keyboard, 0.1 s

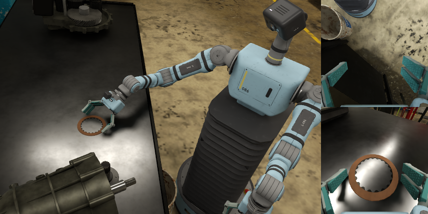R -177 869 826, -63 55 -55, -70 -9 71, 120. L 383 865 414, 0 100 0, 80 0 -61, 120. Camera 883, 8 67 74, 99 -13 0

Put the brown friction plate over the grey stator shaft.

R> a3 s2
